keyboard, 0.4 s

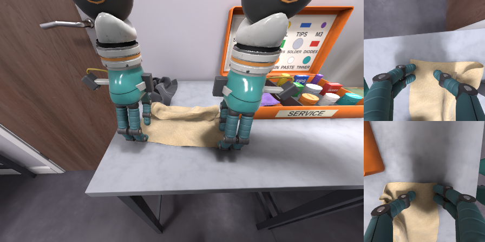R 100 211 190, 0 100 1, -8 1 -100, 34, tips 0 -26 145, 12 25 146, -12 25 146. L -94 211 211, 0 100 0, 11 0 99, 34, tips 0 27 146, 12 -25 146, -12 -25 146. Base. Head 0 42. Camera 228, 0 67 74, 100 0 0

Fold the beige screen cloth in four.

R> x10 thumb 0 5 0 index 0 -4 -1 middle 0 -5 0 L> x10 thumb 0 -6 0 index 0 5 0 middle 0 4 0
